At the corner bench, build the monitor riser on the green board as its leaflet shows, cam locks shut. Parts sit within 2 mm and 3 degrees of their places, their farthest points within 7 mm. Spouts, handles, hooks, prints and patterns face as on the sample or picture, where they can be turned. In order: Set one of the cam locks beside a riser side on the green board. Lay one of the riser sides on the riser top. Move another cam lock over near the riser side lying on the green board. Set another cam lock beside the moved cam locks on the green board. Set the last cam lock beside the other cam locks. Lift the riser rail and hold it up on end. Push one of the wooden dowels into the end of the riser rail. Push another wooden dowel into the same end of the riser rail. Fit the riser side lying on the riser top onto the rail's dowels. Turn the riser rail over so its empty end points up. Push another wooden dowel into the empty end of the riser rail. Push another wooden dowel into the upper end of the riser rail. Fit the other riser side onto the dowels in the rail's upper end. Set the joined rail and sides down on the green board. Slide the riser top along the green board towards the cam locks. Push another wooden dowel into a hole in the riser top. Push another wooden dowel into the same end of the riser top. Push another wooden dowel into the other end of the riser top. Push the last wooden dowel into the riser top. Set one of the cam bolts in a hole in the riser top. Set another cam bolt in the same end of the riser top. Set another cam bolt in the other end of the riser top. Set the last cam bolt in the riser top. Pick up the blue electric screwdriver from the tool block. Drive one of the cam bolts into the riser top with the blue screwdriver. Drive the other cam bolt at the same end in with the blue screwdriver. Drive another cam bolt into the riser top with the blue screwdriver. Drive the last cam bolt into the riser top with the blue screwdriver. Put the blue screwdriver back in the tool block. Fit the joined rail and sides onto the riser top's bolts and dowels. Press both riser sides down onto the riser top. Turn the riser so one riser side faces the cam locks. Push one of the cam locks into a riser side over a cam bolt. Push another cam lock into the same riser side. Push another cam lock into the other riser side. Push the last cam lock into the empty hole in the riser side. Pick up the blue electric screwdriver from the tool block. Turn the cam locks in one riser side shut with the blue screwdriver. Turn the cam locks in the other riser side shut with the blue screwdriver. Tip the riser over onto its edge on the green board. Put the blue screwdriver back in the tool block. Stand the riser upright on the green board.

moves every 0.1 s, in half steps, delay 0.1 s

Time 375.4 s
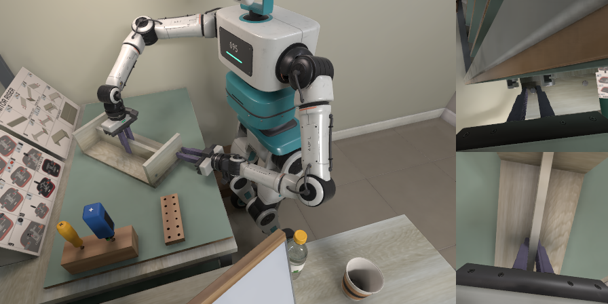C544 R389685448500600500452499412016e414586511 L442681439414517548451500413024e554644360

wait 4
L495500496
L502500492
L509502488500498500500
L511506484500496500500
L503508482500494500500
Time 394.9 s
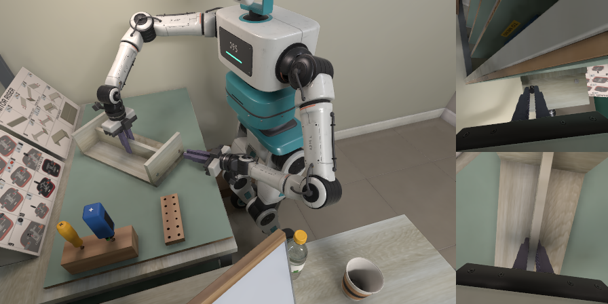C544 R389685448500600500546500589016e415582509 L449680436413518545454500411012e554638354

L484502509
L479502512
L479502512
L482502508
L485502506
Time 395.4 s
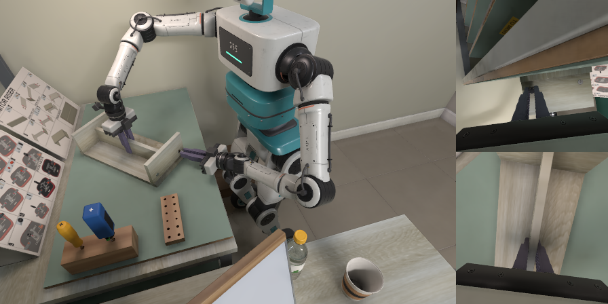C544 R389685448500600500546500589016e415582509 L445680439413518545454500411012e551641357

L490500506
L491500505
L494500501
hold
hold
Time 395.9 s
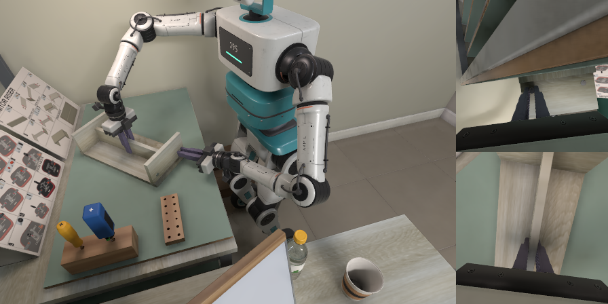C544 R389685448500600500546500589016e415582509 L442681440412518545455500411012e549642358

L498500501501500502512
hold
L500500500500500500500
hold
hold
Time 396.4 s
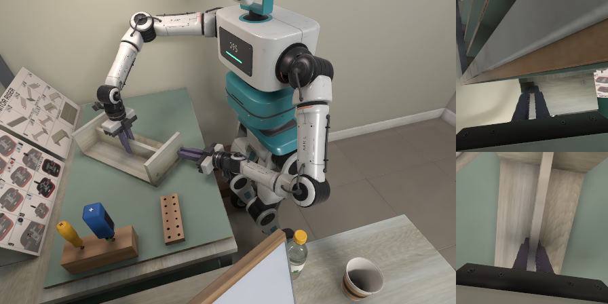C544 R389685448500600500546500589016e415582509 L442681440412517545455500411012e549642358

hold
hold
hold
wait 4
L503500498
L510500494
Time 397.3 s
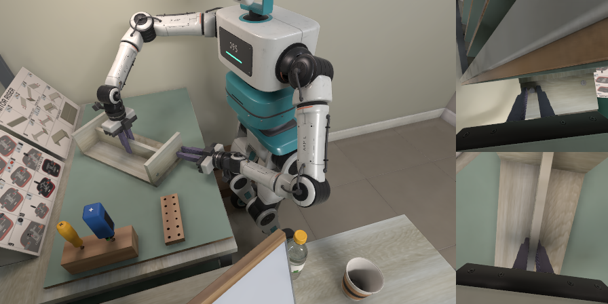C544 R389685448500600500546500589016e415582509 L442681440412517545454500411024e549642358

L515502489500498500500
L510506485500496500500
L502508483500494500500
L492510482500490500500
L486508487500492500500
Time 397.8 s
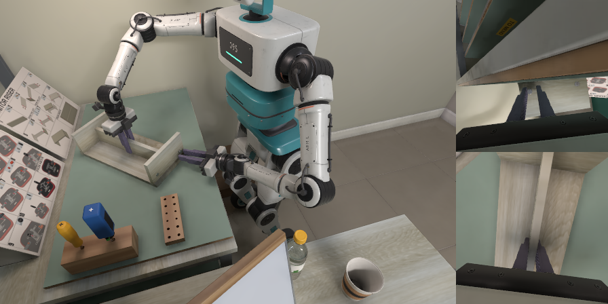C544 R389685448500600500546500589016e415582509 L444682436410517540459500409024e552642358

L481504499500496500500
L482502506
L485500506
L492500502
L505500497
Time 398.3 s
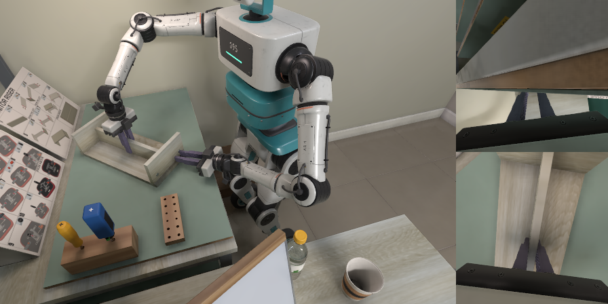C544 R389685448500600500546500589016e415582508 L441683436409517539461500408024e550643360

L521500485500500500540
L541496471497500499540
L549486453488500500540
L544472433477502500540
L537460413465504500540
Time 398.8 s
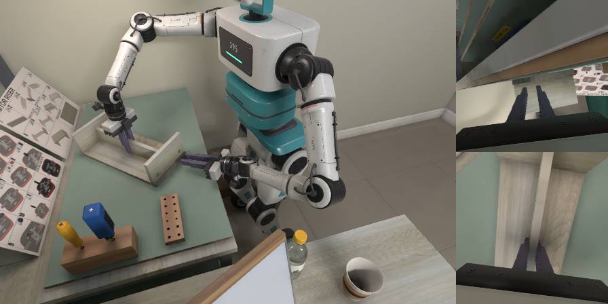C544 R389685448500600500546500589016e415582509 L450681428410520538460494408025e557638354

L536450400459506501540
L538446394456508500524
L538444394455510498500
L537444393457512497500
L539444392457512497500
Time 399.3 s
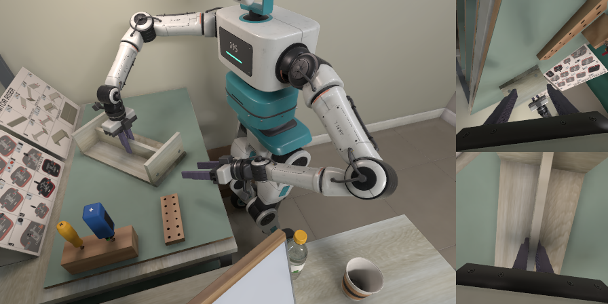C544 R389685448500600500546500589016e415582509 L461666400413536533454459421080e571610340

L531456415465510500500
L517478453481506499500
L506492478493502500500
L502494487496500500500
L502494487496502500500
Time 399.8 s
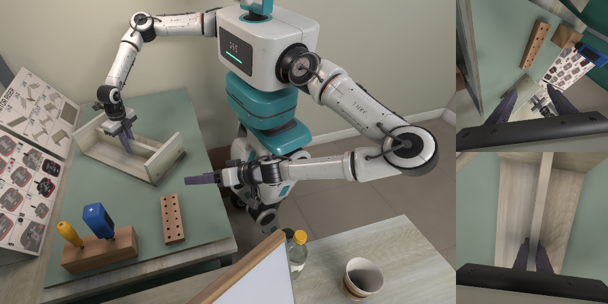C544 R389685448500600500546500589016e415582509 L467658383415544530448444436080e584589340

L504492486496502500500
L505494485495502499500
L505494488495502499500
L503494489496502500500
L504492486496502500500
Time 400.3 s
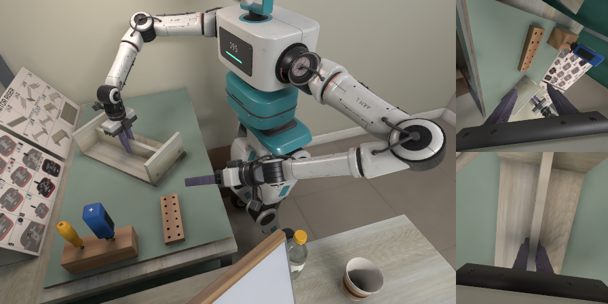C544 R389685448500600500546500589016e415582509 L468656380416546529446441439080e586586341

L506496483493502500500
L506498483493502500500
L505494485496502500500
L505490488498502501500
L505492488498504501500
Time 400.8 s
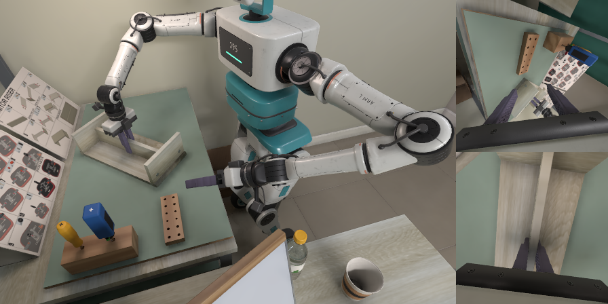C544 R389685448500600500546500589016e415582509 L469654376417549527445438444080e589584342

Re500502496 L504492486496504500500e518506510
Re499492491 L506480475488506500500e515486510
Re498490489 L511458443473512497500e528478516
Re499492491 L505434418458520495500e529484518
Re499492491 L489420418448526494500e504496500
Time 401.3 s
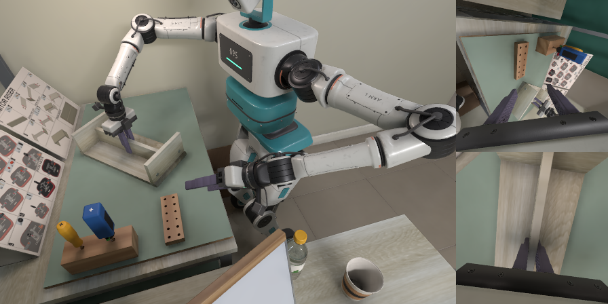C544 R389685448500600500546500589016e415583509 L471647366420554525440431459080e594583346

Re499492491 L474410427444530491500e474504480
Re499492491 L463404433445532488500e449508465
Re499492491 L460406435446534487500e425508456
Re499492491 L452402433444540487500
Re499494491 L431392425433550484500
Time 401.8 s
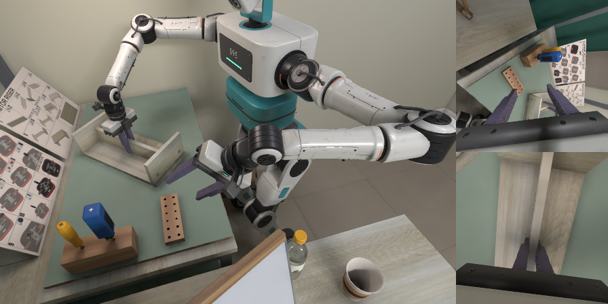C544 R389685448500600500546500589016e415583510 L467627347431571516429430506080e588580343

Re499494491 L387402446422568478500
R502504499e499492491 L333434484419584473500
Re499492491 L285476521421596468500
L254520551427602466500
L246554570437602463500
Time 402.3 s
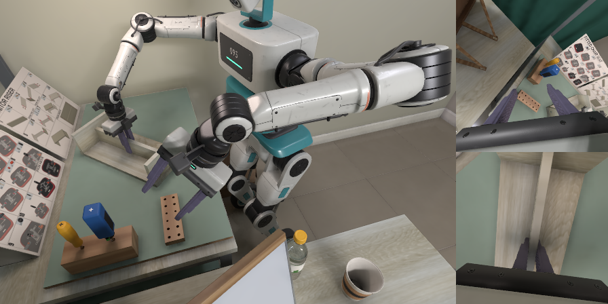C544 R389685448500600500546500589016e415582509 L451615331447585499429457556080e559547345

L263574569447594464500
L305576554457580470500e257622505
L365556523468556477500e377604484
Re498512501 L412540491475536485500
L447524489485518483500
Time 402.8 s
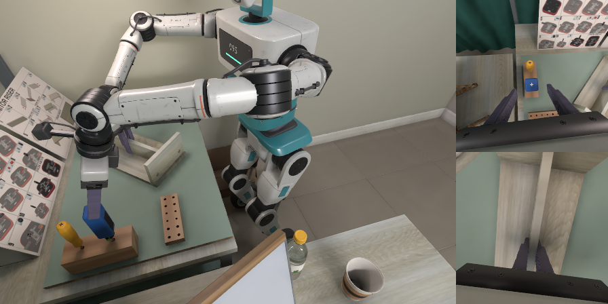C544 R389685448500600500546500589016e415580508 L412629341463593495469493595080e513559347

L456506496
hold
L465508495
L464508498
hold
hold
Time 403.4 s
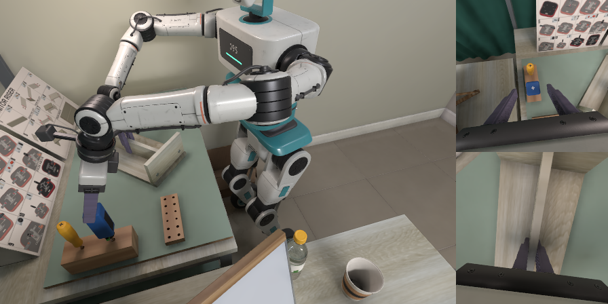C544 R389685448500600500546500589016e415581508 L411629340460591493472495596080e513561346

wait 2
L461508504499504475500
L459510513505502476500
L457510525513500483500
L452508544525494488500
L448504565543488494500
L463494559543486491500
L469480558549484492500
L475470564556480497500e501502497
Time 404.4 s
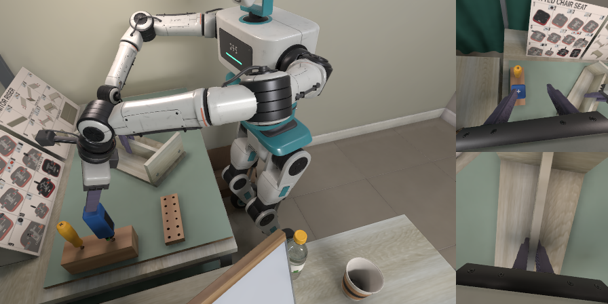C544 R389685448500600500546500589016e415581508 L406628350452587511466470589080e513561346

L481458567563478500500
L489438569569476504500e513500490
L502428566576472504500
L508406558582468505500
L519398549589468501500
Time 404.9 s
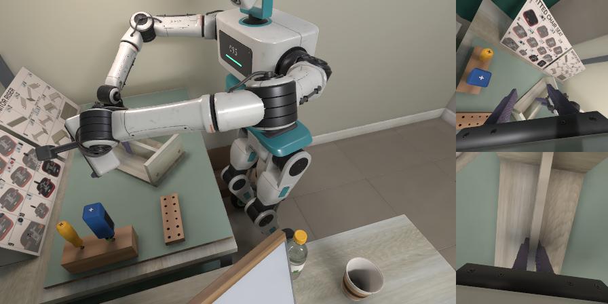C544 R389685448500600500546500589016e415581508 L403614368442566547451425545080e517563344

L526382536595468496500
L534374522600472488500
L538372506604476483500e567504477
Re499502505 L543374491606478482500
L549382476607482477500e576516483
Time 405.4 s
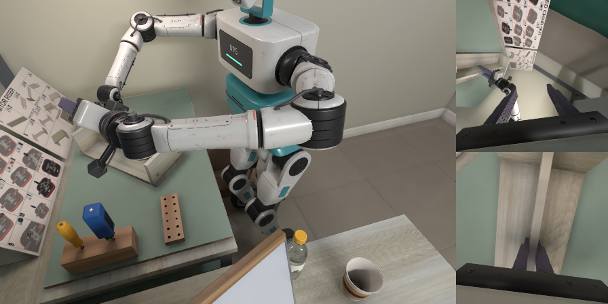C544 R389685448500600500546500589016e415581508 L411582376426516565445430455080e535566336

L551394465608488471500e573520490
L551404456608492471500e571514495
L551424452606496471500e572508500
L548442451602498468500e572504504
L544460453601500466500e570502508
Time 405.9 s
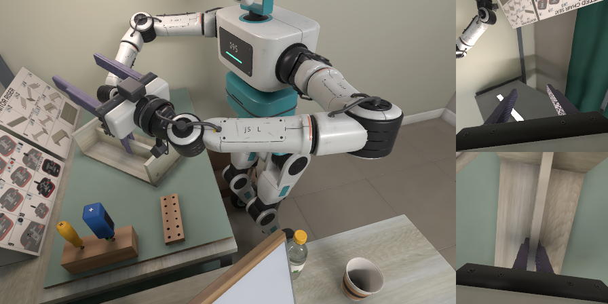C544 R389685448500600500546500589016e415582508 L425554366417475549446519418080e556570334

L540480458598502466500e564502511
L537496464591504465500e561502513
L534510471585504467500e555506514
L530522480580504467500e552512514
L528530488574502468500e544528511
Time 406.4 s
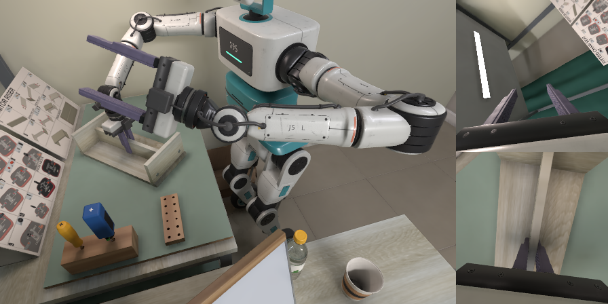C544 R389685448500600500546500589016e415582508 L436549356407471524465589472080e574571337

L525536495568502470500
L522540501560502472500
Re500506500 L521540504552500474500e520554507
L519538509545498478500e515560505
L515536510537494481500
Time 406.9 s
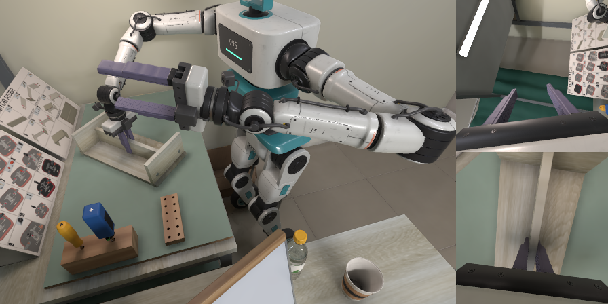C544 R389685448500600500546500589016e415581508 L444559355402487514492594533080e584580340

L511522507534492483500
L509516507523496489500
L505514504514500492500e490548499
L502506503e480560498
L499500505502502499500e492520498
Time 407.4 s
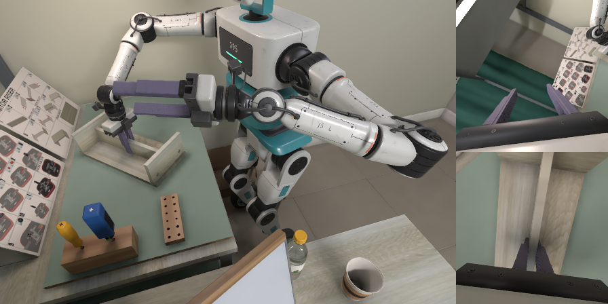C544 R389685448500600500546500589016e415582509 L447566356400497508502584555080e585592341

Le497500499
L500500500e503496501
Le503494501
Le500498500
Le500500500
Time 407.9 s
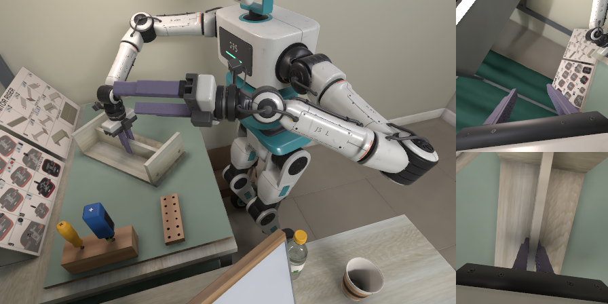C544 R389685448500600500546500589016e415582509 L447566357400498509503583556080e584595340

Le500500500
Le500500500
Le500500500
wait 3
L498502497
L498502485504498500500
L496506465508492498500e496514500
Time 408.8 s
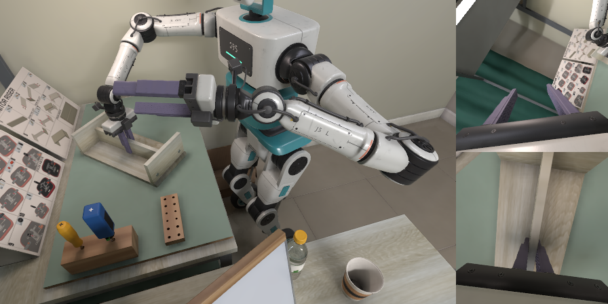C544 R389685448500600500546500589016e415582509 L447566356400498508503583556080e584595340

L494510446512488497500e491522501
L493514428519486496500e488528500
L492524412524482493500e484534500
L489534402528480493500e475540501
L485546395533478490500e467544499
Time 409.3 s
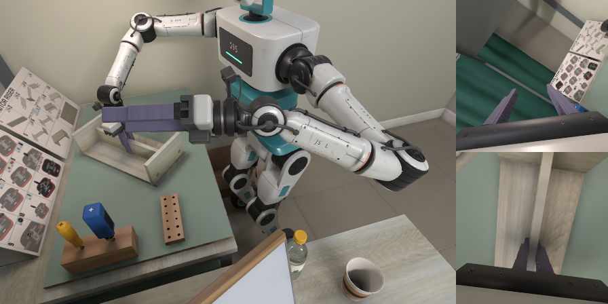C544 R389685448500600500546500589016e415582509 L445571337400502495498572569080e580603341

L481560396539478487500e457546497
L474572404543480486500e446546499
L466584418546482484500e437544500
L456594437546486480500e426538500
L446600460547488477500e416530498
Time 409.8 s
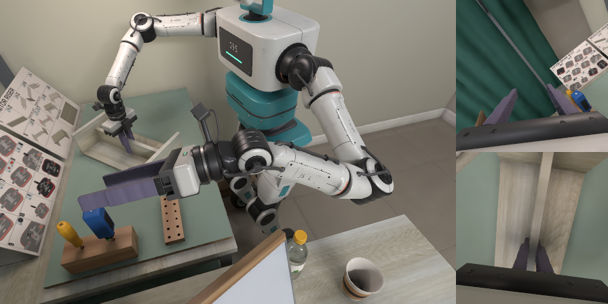C544 R389685448500600500546500589016e415582509 L439588313403517482491544589080e568613340

L434602483548492474500e405520500
L428598507545494469500
L427588529541496467500
L428576547535498465500
L433562560529500462500
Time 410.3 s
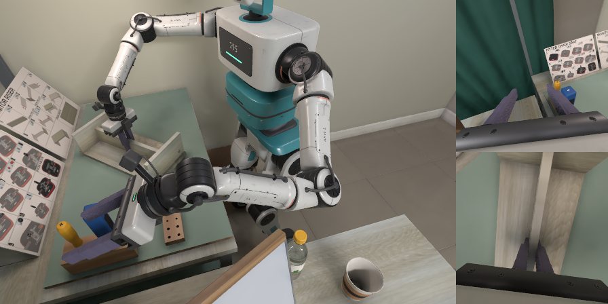C544 R389685448500600500546500589016e415582509 L419617313415552492491501600080e535617341

L442546567523502461500e397456514
L452532565516500460500e405446516
L465518560510498462500e413442521
L478504554506496462500e421442528
L488492547500494465500e431440529
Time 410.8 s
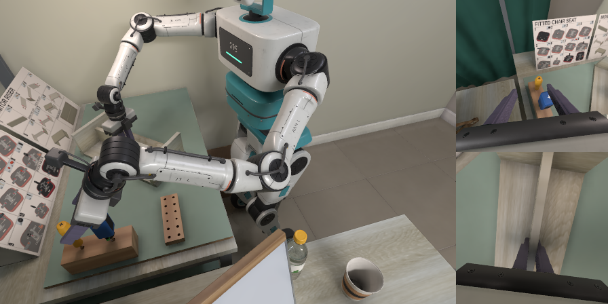C544 R389685448500600500546500589016e415582509 L406626328437577503489487599080e514606345

L496486537498492469500e443438526
L502480527496492473500
L505476520493492476500
L506476515493492481500
L508478509494492485500
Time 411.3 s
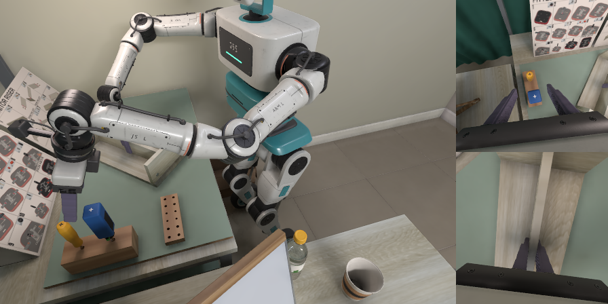C544 R389685448500600500546500589016e415582509 L405622338461592497479494598080e498590353

L507484505494494490500
L504490502496498493500
hold
L500500500
hold
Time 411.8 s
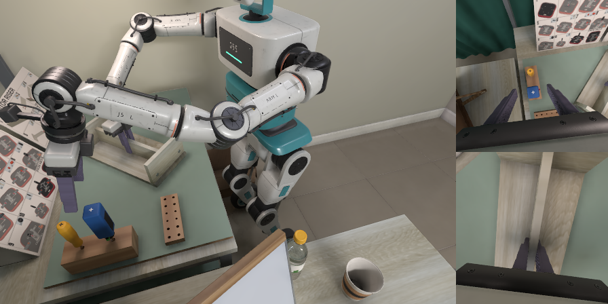C544 R389685448500600500546500589016e415582509 L406618339470595492474500597080e494584357

hold
R500506500 L500510500500498500500e506502494
L500522500
R500510500 L499540498502498499500
R501512502 L497556499
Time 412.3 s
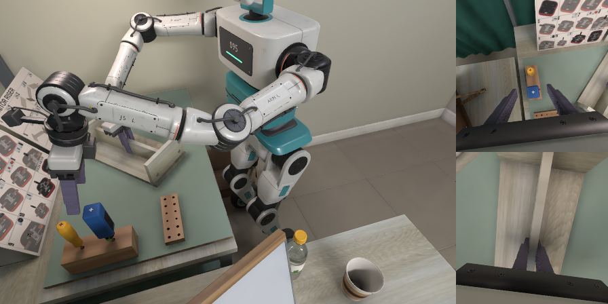C544 R389685448500600500546500589016e415582509 L406621339470595492473500596080e495585356

L498564501500498500500
R501514502 L498568501500498500500
L499568498502498499500
L499568498
L498568501500498500500
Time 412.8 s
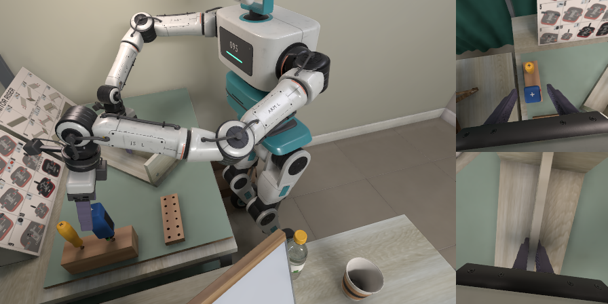C544 R389685448500600500546500589016e415582509 L406641339471595492472499596080e497597355

L498566501
L498564501
L500560500
L500544500
L499526498500500500460
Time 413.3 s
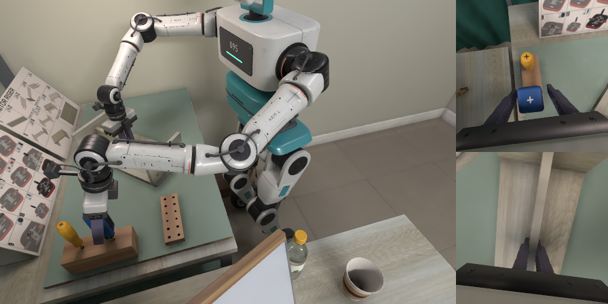C544 R389685448500600500546500589016e415582509 L407656340471595492471499596080e499604355

L497512499500500500460
L498506501500500500460
hold
L499500498500500500460
L497500499500500500460
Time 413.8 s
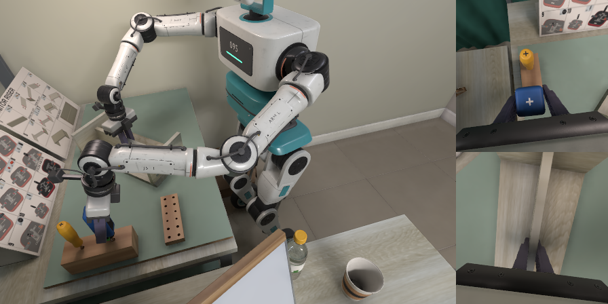C544 R389685448500600500546500589016e415582509 L407659340471595492471499596042e500606356

L498500501500500500490
L498500501500500500490
L497500499500500500490
hold
hold
hold
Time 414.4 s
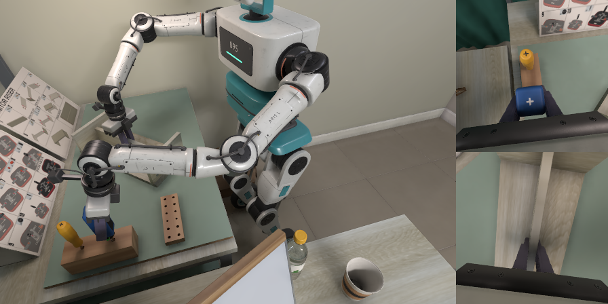C544 R389685448500600500546500589016e415582509 L406659340471595492471499596042e499606356

hold
L497492499
L497482499
L498466501e498480492
L498452501
L499444498
L499444498
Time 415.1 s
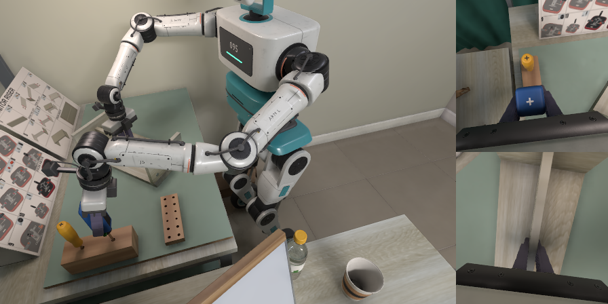C544 R389685448500600500546500589016e415582509 L406652340471595492471499596042e499602355

L501446502503496501500
L505452509507488505500
L516466519519472512500
L526482529530456520500
L535492540541444522500
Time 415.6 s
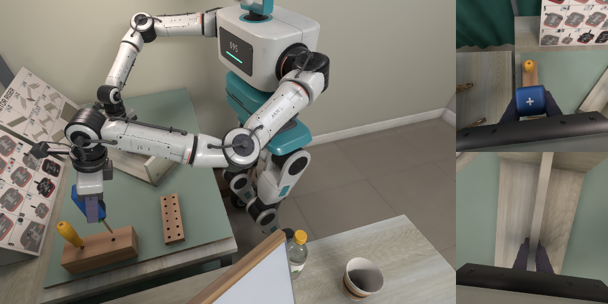C544 R389685448500600500546500589016e415582509 L408638342466594495461491592042e501600352

L543496549550440522500e578562471
L551498556555440519500
L559498561558440517500
L562498563562442515500
L563498565564444514500
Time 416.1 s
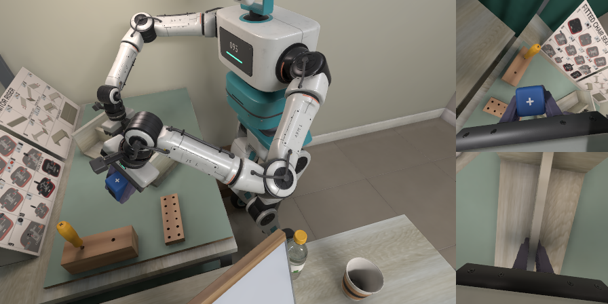C544 R389685448500600500546500589016e415582509 L422636355446583511427447543042e523617345

L563498565566448510500
L563496565570452505500
L562496563574456503500
L562500563574458503500
L557516557569464499500
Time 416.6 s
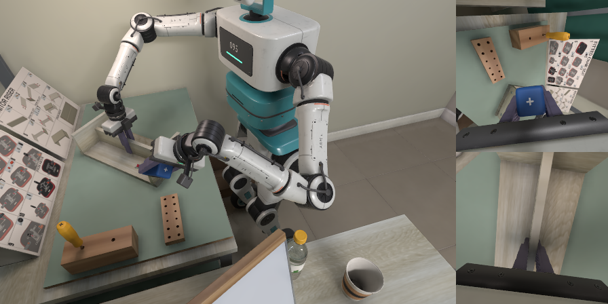C544 R389685448500600500546500589016e415582509 L440635373429564528430437466042e549634350

L547540549562472499500
L535574535552478497500
L526604529545482497500
L520618523537486497500
L521620520535488496500
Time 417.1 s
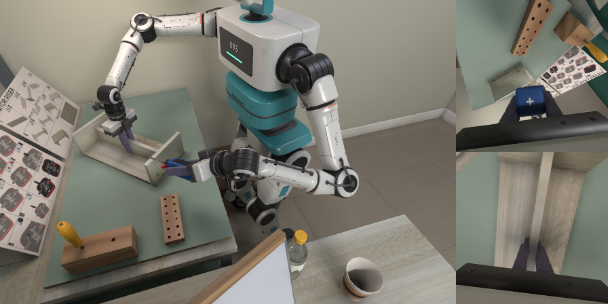C544 R389685448500600500546500589016e415582509 L452650385420546539445470422042e574647372

L521618520535490496500
L521610520532490495500
L514582515525492495500
L508550509514496496500
L503522505506500499500
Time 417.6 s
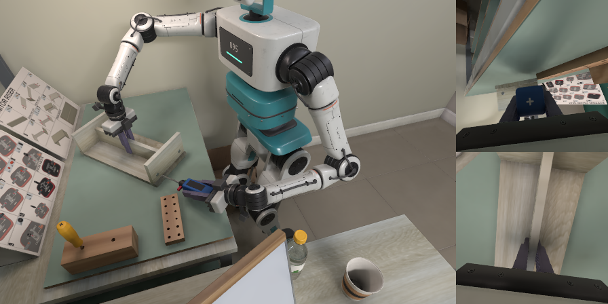C544 R389685448500600500546500589016e415582509 L458679391417535543453497412042e583652390

L501506502502500499500
hold
L499500498
hold
L495500503
L492498507
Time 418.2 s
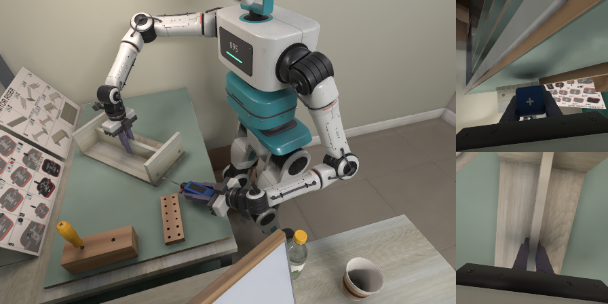C544 R389685448500600500546500589016e415582509 L458682391417534544453500412042e582653392

L485498511500498500500
L482498513
L483498515500498500500
L485500511
L486500508
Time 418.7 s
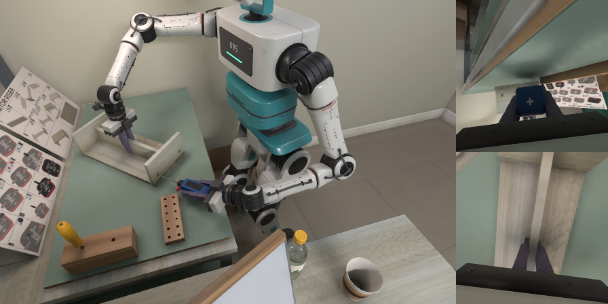C544 R389685448500600500546500589016e415582509 L454682395416534543455500411042e580654393

L487500505
L489500504
L492500502
L491500505
L490500506
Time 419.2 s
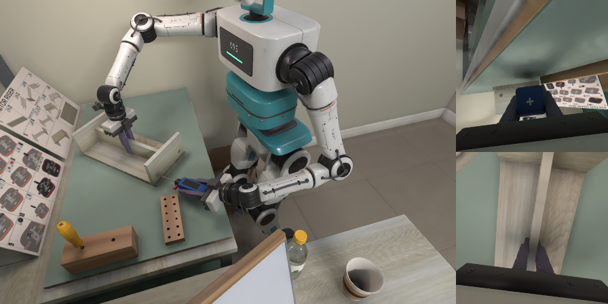C544 R389685448500600500546500589016e415582509 L452682395416534543454500411042e579654393

L488500507
L485500506
L483500507
hold
hold
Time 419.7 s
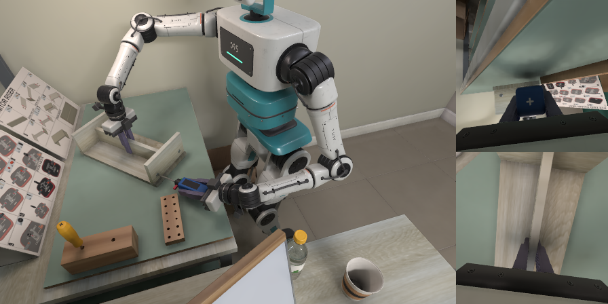C544 R389685448500600500546500589016e415582509 L452682395417534543454501411042e579655393

L484500509
hold
hold
L493500504
L502500499
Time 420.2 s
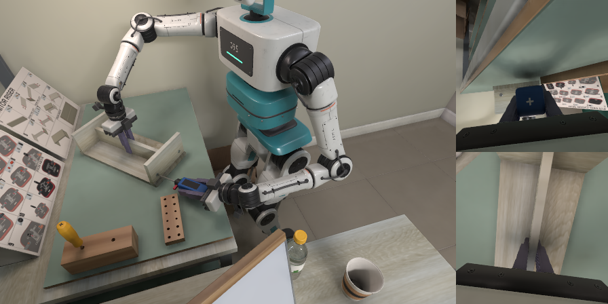C544 R389685448500600500546500589016e415582509 L452682395417534543455501411042e578655393

L520500495
L540500493
L549500516
L547500544
L544500571e548482555
